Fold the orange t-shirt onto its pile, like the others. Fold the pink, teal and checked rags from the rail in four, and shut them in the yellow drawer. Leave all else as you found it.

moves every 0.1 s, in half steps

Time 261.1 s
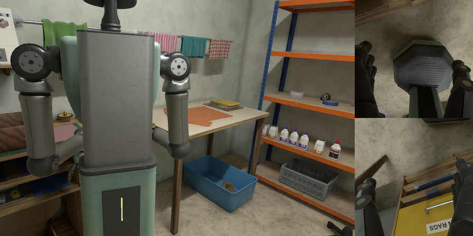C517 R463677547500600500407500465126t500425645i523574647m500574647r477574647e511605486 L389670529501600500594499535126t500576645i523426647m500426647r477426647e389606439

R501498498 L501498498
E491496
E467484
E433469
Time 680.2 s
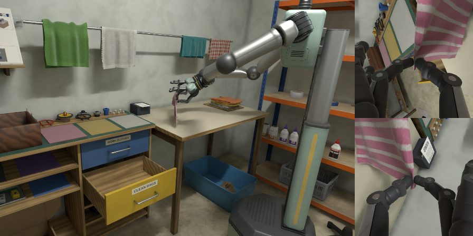C517 R509582692422562499438422499000t500489644i523588641m500507646r477584642e641537676 L509581627422562509562578501000t500511644i523422645m500493645r477422645e563516537

R500498500
R500498500
hold
R502498499
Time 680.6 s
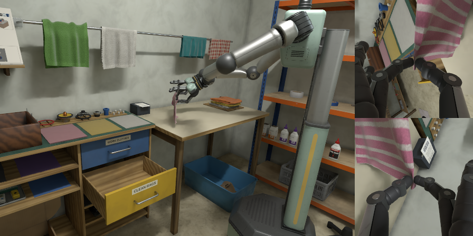C517 R508582692422562499438422499000t500489644i523588641m500507646r477584642e641537676 L509581627422562509562578501000t500511644i523422645m500493645r477422645e563516537

hold
hold
hold
hold
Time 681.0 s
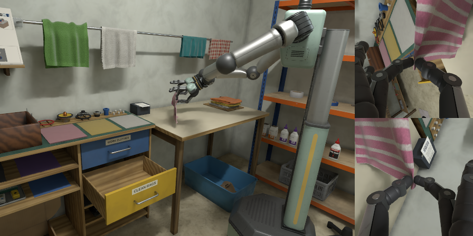C517 R508582693422562499438422499000t500489644i523588641m500507646r477584642e641537676 L509581627422562509562578501000t500511644i523422645m500493645r477422645e563516537

hold
hold
hold
hold
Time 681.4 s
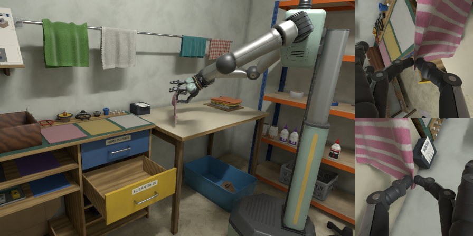C517 R508582693422562499438422499000t500489644i523588641m500507646r477584642e641537676 L509581627422562509562578501000t500511644i523422645m500493645r477422645e563516537

hold
hold
hold
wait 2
R502488499499500498500
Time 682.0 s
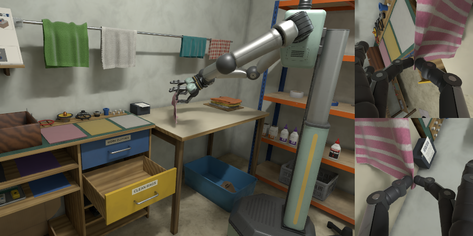C517 R508582693422562499438422499000t500489644i523588641m500507646r477584642e641537676 L509581627422562509562578501000t500511644i523422645m500493645r477422645e563516537

R501480497500500496500 L502498499500498496500
R501470497501500493500 L502496499499498494500
R502468495500498491500 L501498497500500491500
R500468496500500491500 L501498497500500491500
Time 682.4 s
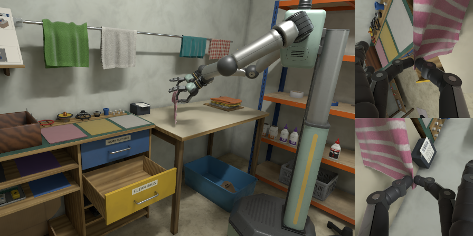C517 R508577692425566499434425499000t500489644i523588641m500507646r477584642e639535677 L509581627426566509566575501000t500511644i523422645m500493645r477422645e564518537

R500470496500500491500 L501498497501500493500
R501474497499500494500i500504497 L500496500500500496500
R501482497500500496500 L501498497500500496500
R502490499
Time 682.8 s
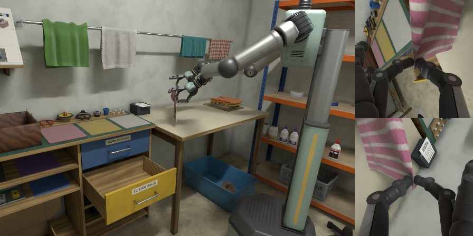C517 R508573692428570499430428499000t500489644i523588641m500507646r477584642e636533677 L509581627428569509569572501000t500511644i523422645m500493645r477422645e565520537

R502494499
hold
hold
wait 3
R504506498 L502502499
